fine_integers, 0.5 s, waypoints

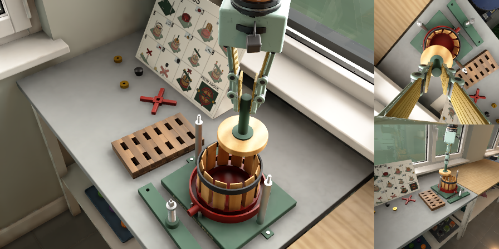R 848 49 292, 3 1 -100, -59 81 -1, 23. Base. Camera 319 -409 906, 44 55 -71, 78 -63 -1
84839,4879,29154,-9671,29581,-65,2307,0,0,0

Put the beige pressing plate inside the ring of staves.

80091,3344,26859,-9757,29863,31,954,-5,-22,1
